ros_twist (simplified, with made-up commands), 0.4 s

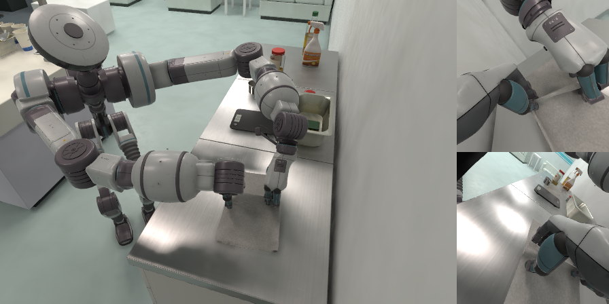R 748 310 29, -1 1 -100, -73 68 1, 37, tips 21 29 153, 30 87 155, 6 87 154. L 837 411 56, 0 0 -100, -74 67 0, 0, tips 22 -47 154, 30 -64 155, 6 -60 154. Camera 1319 -7 805, -67 36 -66, 47 88 0

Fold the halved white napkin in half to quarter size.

right_twist: {linear: {x: -0.001, y: -0.001, z: -0.027}, angular: {x: 0.00, y: 0.00, z: 0.00}}
right_gripper: {position: 0.037}
right_thumb: {thumb_x: 0.000, thumb_y: 0.000, thumb_z: 0.000}
right_index: {index_x: 0.000, index_y: 0.000, index_z: 0.000}
right_middle: {middle_x: 0.000, middle_y: 0.000, middle_z: 0.000}
left_twist: {linear: {x: 0.000, y: 0.000, z: 0.000}, angular: {x: 0.00, y: 0.00, z: 0.00}}
left_gripper: {position: 0.000}
left_thumb: {thumb_x: 0.000, thumb_y: 0.000, thumb_z: 0.000}
left_index: {index_x: 0.000, index_y: 0.000, index_z: 0.000}
left_middle: {middle_x: 0.000, middle_y: 0.000, middle_z: 0.000}
